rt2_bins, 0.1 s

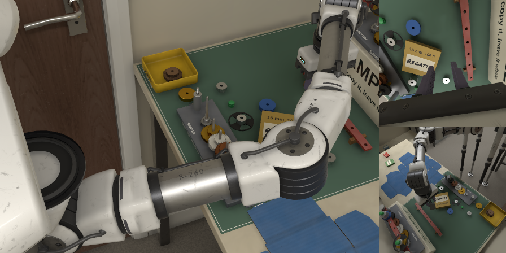R 828 175 106, -1 -1 -100, 100 -2 -1, 34. Base. Camera 246 -487 908, 27 62 -74, 92 -39 1

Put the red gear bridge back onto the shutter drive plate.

0 143 132 120 128 128 128 176 128 128 128
